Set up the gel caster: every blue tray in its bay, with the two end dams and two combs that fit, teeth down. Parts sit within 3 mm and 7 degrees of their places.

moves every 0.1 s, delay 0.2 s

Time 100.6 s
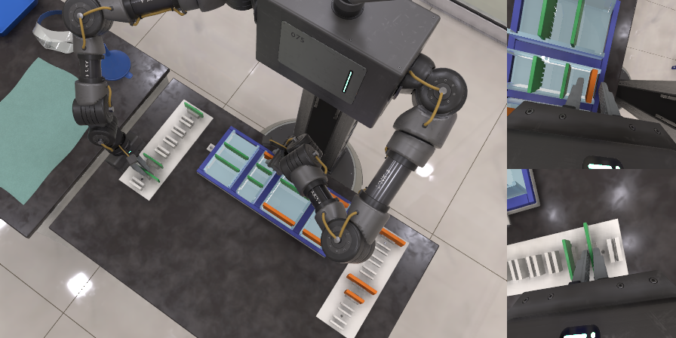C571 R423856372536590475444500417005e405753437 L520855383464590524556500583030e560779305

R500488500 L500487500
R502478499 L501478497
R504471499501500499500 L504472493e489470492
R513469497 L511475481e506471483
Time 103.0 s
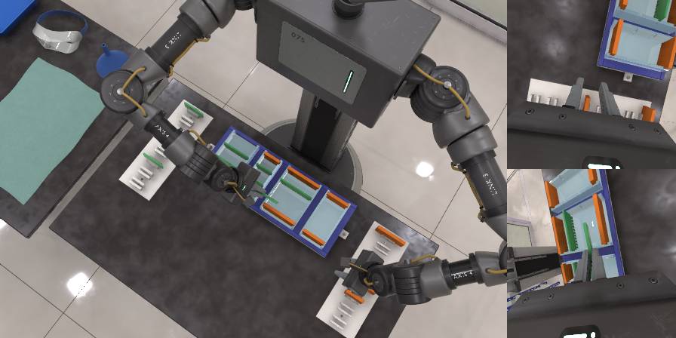C571 R518840349557582502449537422005e435761383 L570845294464590525556500583030e646748292

R522515495502500498500 L513511476
R507515499 L506512489e495503498
Re502503500 Le496500498
R499502501 L499501500
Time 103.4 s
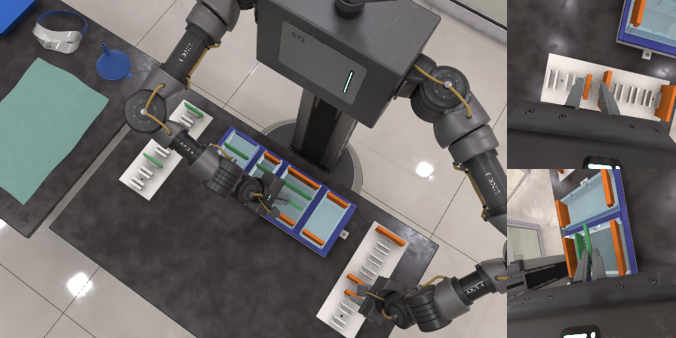C571 R531845346560580505451542424005e443767378 L578848281464590525556499583030e645749291

hold
hold
R501507499 L501503500
R501513499 L500506500
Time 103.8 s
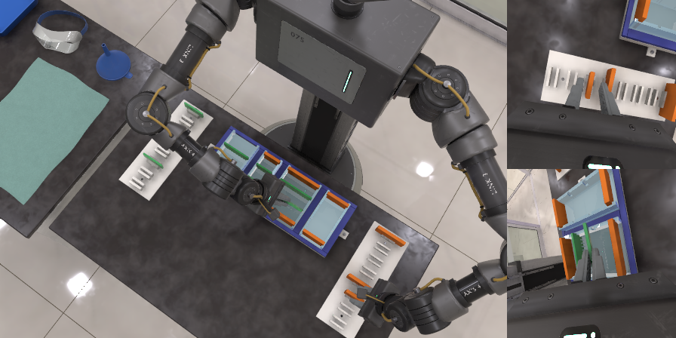C571 R531846346560580505451542424005e443766378 L577849281464590525556500583030e644749291

R501512500 L500508500
R500506500499501500500 L500508500
R498502502 L500508500
R497501503500500501500 L500508501
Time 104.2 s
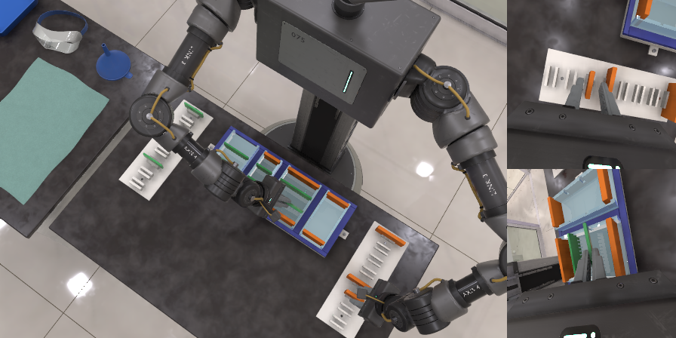C571 R531850346560580505451542424005e445769378 L578852280464590525556500583030e644750291

R497501502502500502500 L500508501
R499502500502500504500 L500508500
R500502498496500508500 L500508500
R500501497488500510500 L500507500
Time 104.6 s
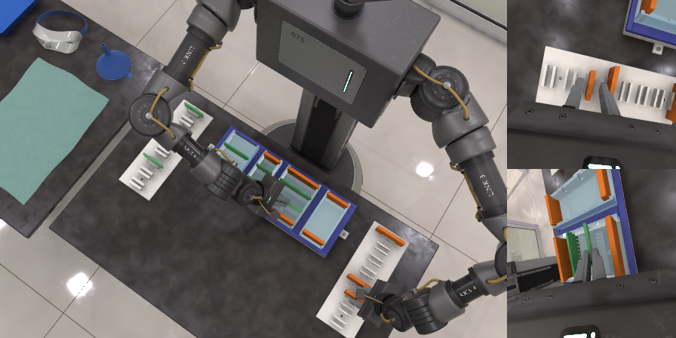C571 R530851347559581505450542424005e445768377 L578855281464590525556500583030e642752291

R501501499483500512500
R501502501482500512500
R502505501483500511500
R503508502485500510500 L500501499
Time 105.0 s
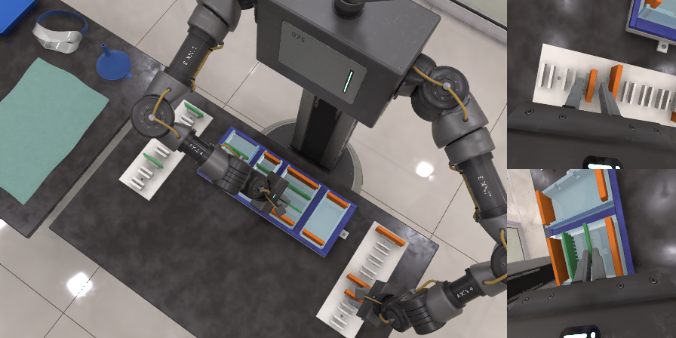C571 R531851346546588491445521419005e446767376 L578857281464590524556500583030e642753291

R503506501490500507500
hold
hold
hold
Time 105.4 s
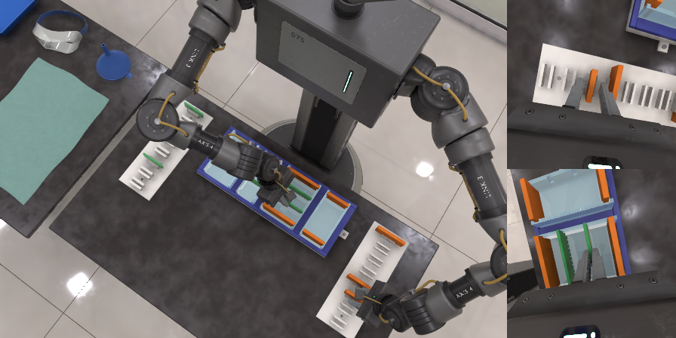C571 R531853347536590475444500417005e449768375 L578857280464590525556500583030e642753291

hold
R500500500500500500525 L500500500500500500470
hold
hold
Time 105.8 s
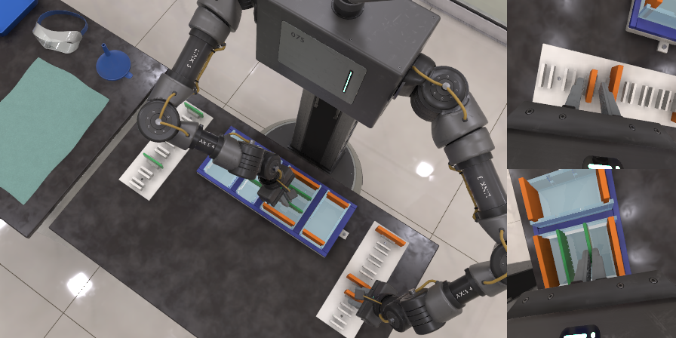C571 R532854347536590475443500418006e449768375 L578857280464590525556500583024e642753291

R500500501
hold
hold
R500496500 L500495500
R500488500 L500486500
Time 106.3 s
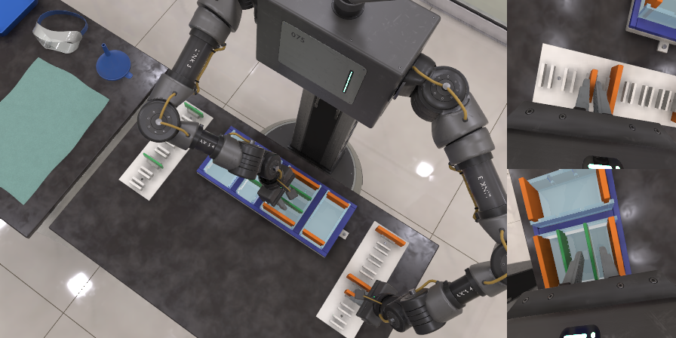C571 R532854347536590475443500418030e449769375 L578857280464590524556500583009e642753291

R498479502 L499476502
R494472507 L496469504
R485475516e483478504 L488468512501501500500
R474486528e472487516 L478473521503501499500
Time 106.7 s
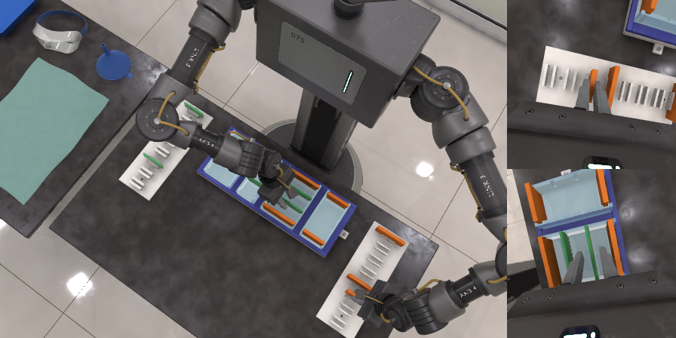C571 R531848348536590475443500418030e447763374 L577851281464590524556500583009e645749291

R464496537e463496528 L467482531504500499500
R460500542e459501537 L459490537504500499500
R459501542e459502542 L457497541505500499500
R461501542e459502547 L457499542505500499500
